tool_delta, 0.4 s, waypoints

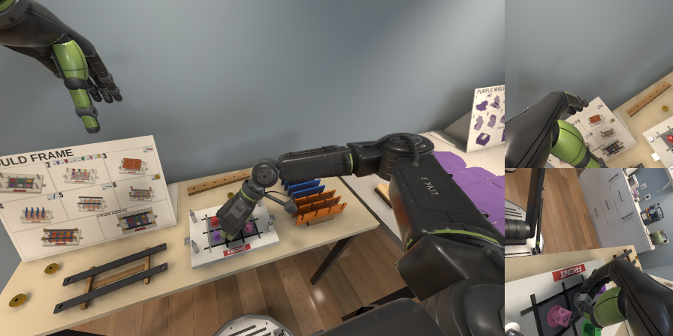R -58 504 269, -21 96 20, -61 4 -79, 10, tips 16 33 124, 24 59 125, 7 57 126, -10 43 56, -22 42 51. L -245 125 282, 0 100 0, 29 0 -96, 96, tips 15 12 123, 21 -106 124, 4 -106 125, -13 -107 122, -28 -104 102. Base. Camera 549, 0 68 74, 100 0 0

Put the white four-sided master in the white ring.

R500500500500500500513t500495500i500505500m500509500r501498502l500498502 L500500500500500500500 B500500500
